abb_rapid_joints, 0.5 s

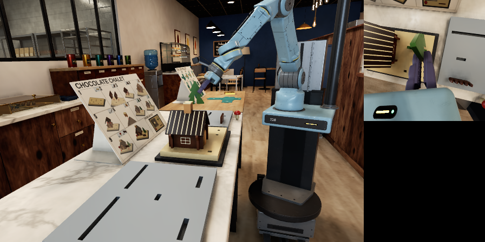R joints 4 30 -17 104 -54 20 -108, 612 -238 1011, 42 -50 -76, -77 -64 0, 6. Torso joints 505. Base. Camera 1379 256 1132, -76 -59 -27, -60 80 -5
MoveAbsJ [4.5,30.1,-16.8,104.3,-53.8,20.2,-108.2], vmax, fine, tool0;
g_MoveTo 5.7;
Set_torso [504.6];
Set_base [0.0,0.0,0.0];

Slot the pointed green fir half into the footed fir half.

MoveAbsJ [-1.4,38.5,-18.7,90.0,-50.6,41.6,-104.5], vmax, fine, tool0;
g_MoveTo 4.8;
Set_base [0.2,0.0,0.0];
